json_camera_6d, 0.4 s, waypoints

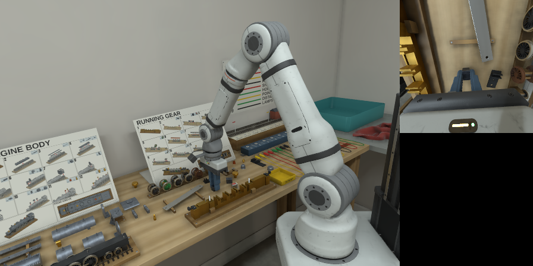R 58 205 998, 8 94 32, -58 -22 78, 17. Base. Camera 1403, -9 -94 -33
{"arm": {"position": [0.058, 0.205, 0.998], "rotation": [-0.811, 0.253, -0.528, -0.580, -0.219, 0.785], "gripper": 0.017}, "base": [0.000, 0.000, 0.000]}

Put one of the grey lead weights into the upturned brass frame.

{"arm": {"position": [0.061, 0.180, 0.951], "rotation": [-0.819, 0.250, -0.517, -0.569, -0.224, 0.792], "gripper": 0.000}, "base": [0.000, 0.000, 0.000]}
